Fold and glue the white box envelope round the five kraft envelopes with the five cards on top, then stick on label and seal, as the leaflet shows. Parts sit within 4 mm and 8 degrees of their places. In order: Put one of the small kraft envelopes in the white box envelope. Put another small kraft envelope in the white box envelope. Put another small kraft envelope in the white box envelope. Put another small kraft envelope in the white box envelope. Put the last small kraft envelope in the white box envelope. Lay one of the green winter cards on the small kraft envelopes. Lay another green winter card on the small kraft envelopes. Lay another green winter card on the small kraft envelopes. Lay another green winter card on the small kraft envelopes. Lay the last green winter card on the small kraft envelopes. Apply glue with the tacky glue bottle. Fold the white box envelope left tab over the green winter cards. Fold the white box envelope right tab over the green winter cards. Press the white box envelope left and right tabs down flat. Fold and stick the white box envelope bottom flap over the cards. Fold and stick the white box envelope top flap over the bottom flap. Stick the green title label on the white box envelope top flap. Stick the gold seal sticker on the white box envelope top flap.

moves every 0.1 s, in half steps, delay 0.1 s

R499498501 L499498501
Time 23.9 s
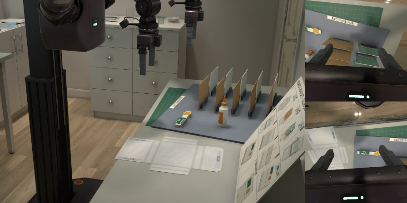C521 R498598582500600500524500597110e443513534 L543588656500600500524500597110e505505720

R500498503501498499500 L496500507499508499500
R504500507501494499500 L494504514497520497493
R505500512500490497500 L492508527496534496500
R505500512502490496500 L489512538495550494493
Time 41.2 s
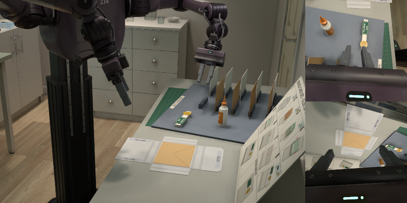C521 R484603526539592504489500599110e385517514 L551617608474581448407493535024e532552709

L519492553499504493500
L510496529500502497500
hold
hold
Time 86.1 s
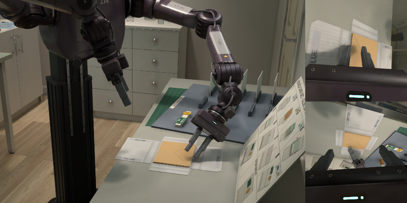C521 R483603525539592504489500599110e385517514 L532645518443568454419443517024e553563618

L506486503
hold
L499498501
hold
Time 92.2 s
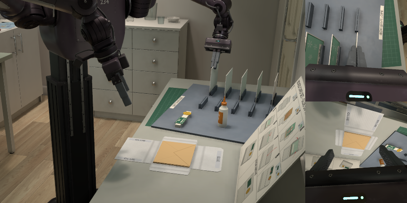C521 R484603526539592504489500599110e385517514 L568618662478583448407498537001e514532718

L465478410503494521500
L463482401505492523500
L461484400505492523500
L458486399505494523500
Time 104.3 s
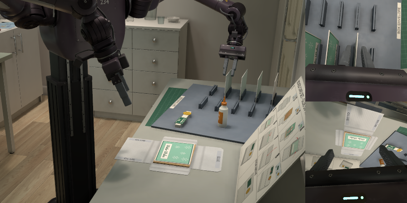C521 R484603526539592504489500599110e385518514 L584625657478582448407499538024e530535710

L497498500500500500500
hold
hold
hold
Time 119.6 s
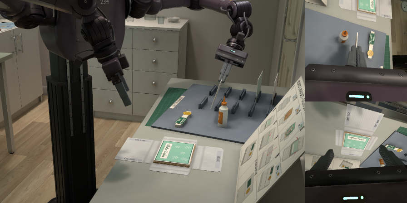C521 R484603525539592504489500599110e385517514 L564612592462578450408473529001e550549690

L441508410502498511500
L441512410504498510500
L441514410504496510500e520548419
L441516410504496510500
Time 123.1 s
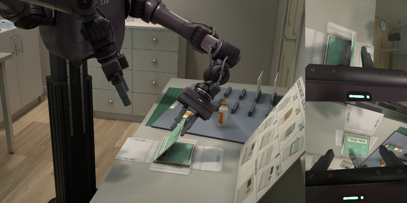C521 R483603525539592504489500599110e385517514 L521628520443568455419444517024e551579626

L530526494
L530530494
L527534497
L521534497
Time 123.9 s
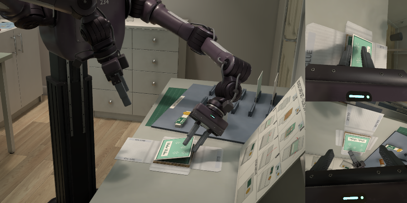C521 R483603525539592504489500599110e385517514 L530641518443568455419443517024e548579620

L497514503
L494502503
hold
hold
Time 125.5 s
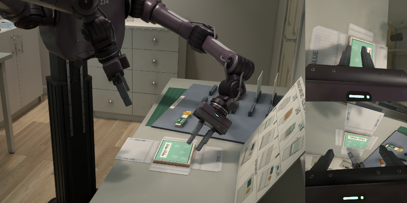C521 R484603525539592505489500599110e386517514 L533638518443568454419444517024e549577619

R510498505500498500500 L485448596497498491500
R510498505500498500500 L489452609496498490500
R510500502500496500500 L499462616496498490500
R511500500 L510470616498498489500
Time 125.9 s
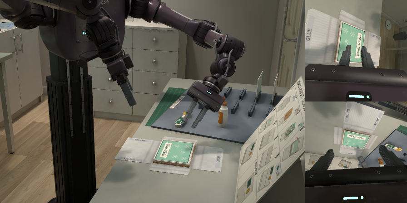C521 R487603526539592506487500599110e388517514 L531627536449572452415450516024e556577644

R517500501500496500500 L526478616498498489500
R520498501500496500500 L535484615499498490500
R523498501499494499500 L543488613499498490500
R523498501499494499500 L547490612498498489500
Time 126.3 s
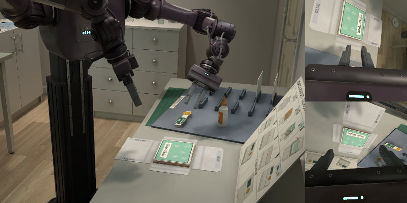C521 R491603526538592507483500599110e392517514 L536622562457575450410458514024e556568671

R520500501500494500500 L550492612498498489500
R520500501500496500500 L551494611499498490500
R521500499500496500500 L551494611499498490500
R521498499500494500500 L551494611498498489500
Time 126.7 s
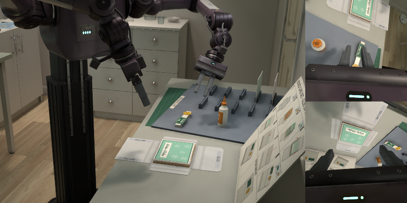C521 R496603526538592508479500598110e398517513 L547620586465578448407466513024e548547693

R520498501500494500500 L551494611498498489500
R520498501500496500500e525494504 L551494611499498487500
R521500499499496499500 L551494611499498487500e448444526
R520500501499494499500 L551494611498498489500
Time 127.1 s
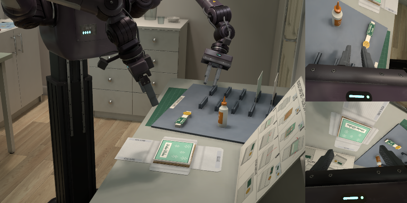C521 R501603526537592510475500597110e403516514 L558619611473580446404475512024e535525702

R520498501500494500500 L550494609498498489500
R520498501501494499500 L550494612500498489500
R517500501 L550492612500496489500
R513500499500496500500 L550492609499496487500
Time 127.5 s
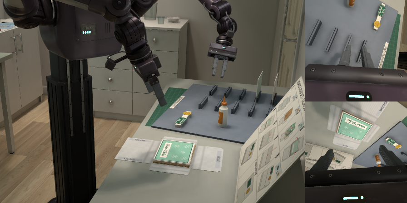C521 R507603526537592511471500596110e408516514 L570618635480581445402484511024e525516706

R510498499 L551494611499498487500
R508498500500498500500 L551494611500498489500e494498503
R508498500 L546494605500498489500e498504504
R508498500499498499500 L543494596500498489500
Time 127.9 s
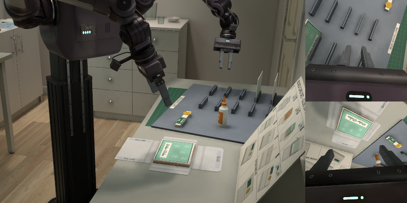C521 R510603526537592512469500595110e411516515 L582617660489582444401493509024e522513706

R508500500499496499500 L535494576500498492500
R508500500 L523496555500498494500
L510496529
L501496510500500497500
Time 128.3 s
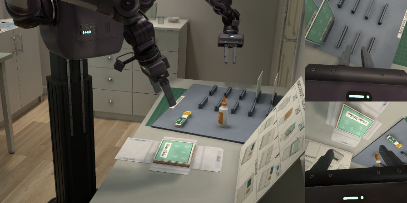C521 R512603526537592513467500594110e413517515 L590616677495582444400499507024e522514706

hold
hold
hold
hold
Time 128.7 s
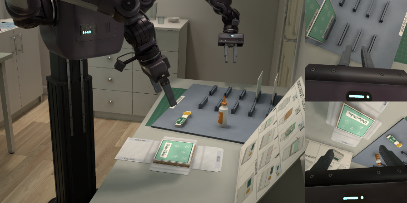C521 R512603526537592513467500594110e413517515 L590616678496583444400500507024e522514707

L499500499
hold
L496498498
hold
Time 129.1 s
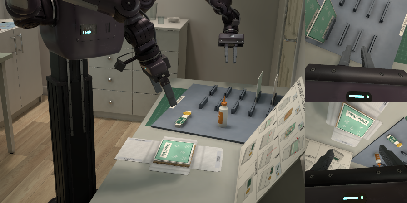C521 R513603526537592513467500594110e413517515 L590616678496583444400500507024e522514707

hold
hold
B499501497
B495505485
B489510467
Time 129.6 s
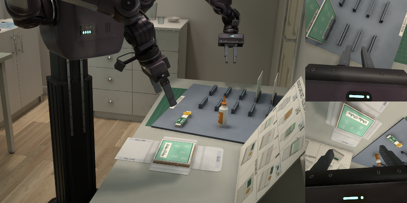C521 R512603526537592513467500595110e413517516 L590616677496583444400500508024e522514707

B484516452
B480520442
B479521437
B480520438
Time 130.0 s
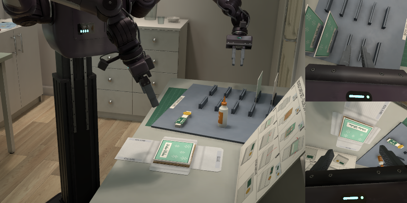C521 R499603525538592508480500598110e400516528 L597616665488583445402500521024e533514703

B482518445
B486514457
B491508473
hold
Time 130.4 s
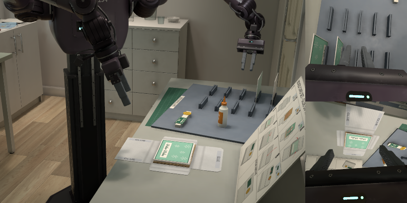C521 R483603526539592501497500600110e385517545 L602616648479583447407500537024e546514695

hold
hold
hold
hold
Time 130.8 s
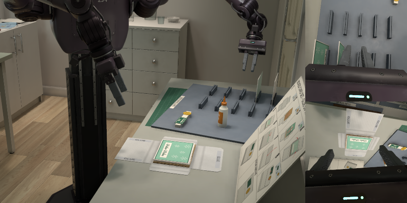C521 R481603526539592501499500600110e383517547 L602616646478583448408500538024e547514695

L514502503
L528506501
R497500500 L543510499500498500500
L547514497
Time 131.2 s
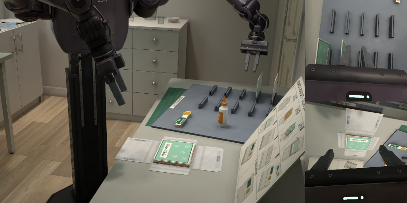C521 R481603526539592500498500600110e383517547 L606617646478582448408500538024e549516693

L537518499
L524522502
L511524503
L501524501
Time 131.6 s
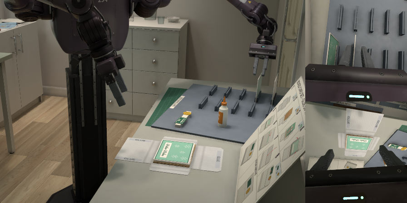C521 R481604526539592500498500600110e383517547 L614621646479582448407500538024e555522689

L497514500
L499504501
hold
L496498501500500500476
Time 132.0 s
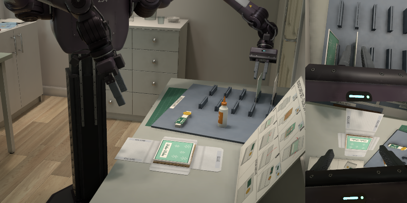C521 R481603526539592500498500600110e383517547 L615625646479583448407500537024e556524689

hold
hold
hold
hold
hold
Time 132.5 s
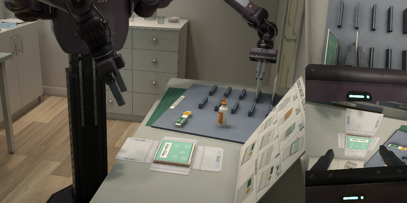C521 R481603526539592500498500600110e383517547 L615625646479583448407500537002e556524689

L499494501
L499476501
L494456500
L479450484501498504500
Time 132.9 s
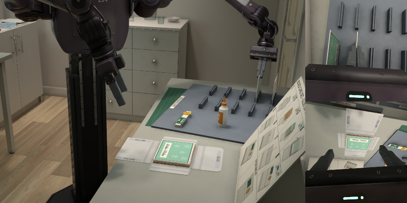C521 R481603526539592500498500600110e383517547 L615622646479583448407500537001e556523689

L460458463502496511500
L441472443502494517500
L428484428503492521500
L422490419503492524500e503504500
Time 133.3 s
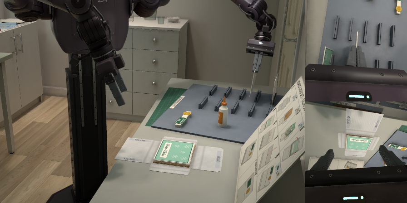C521 R481603526539592500498500600110e383517547 L605615636473581448406491534001e552517689

L421490421505494526500e507512499
L421490421506494524500e510514496
L421488421508494523500e512518495
L421488421506494524500e516522494
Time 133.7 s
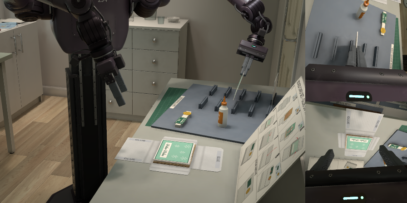C521 R481603526539592500498500600110e383517547 L589613618461577450408472528001e553518690

L421490421506494524500e520528489
L422492419508494523500e525534485
L424494418509494522500
L425496417508494520500
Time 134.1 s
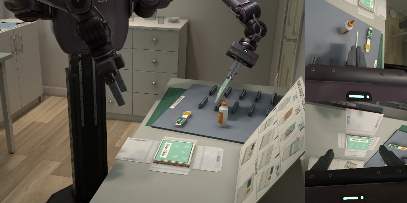C521 R481603526539592500498500600110e383517547 L572611600450572452414454521001e556524688

L428498417506496519500
L432502415504498513500
L434508414
L435512413
